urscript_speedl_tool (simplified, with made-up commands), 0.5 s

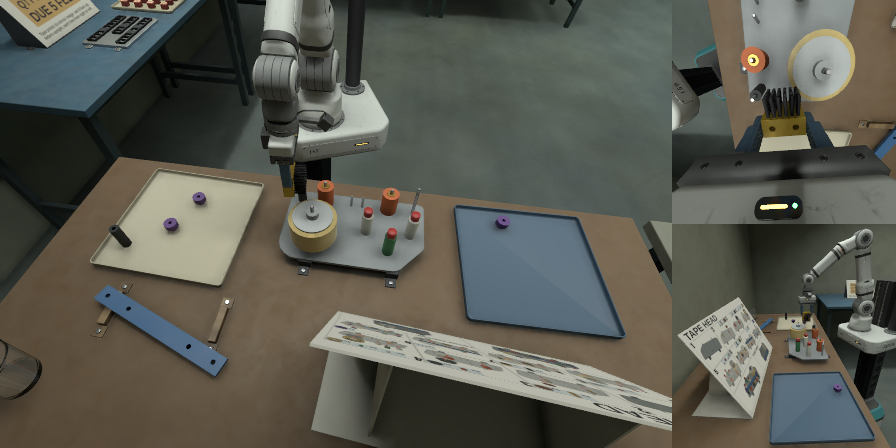R -99 535 555, -1 100 0, -3 0 -100, 54. Base. Camera 721, 1 79 61, 100 -2 0

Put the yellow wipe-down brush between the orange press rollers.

speedl(in_tool([0.170, -0.029, -0.002, 0.00, 0.00, -1.49]), a=5)
rq_move(154)
set_base([0.000, 0.000, 0.000])
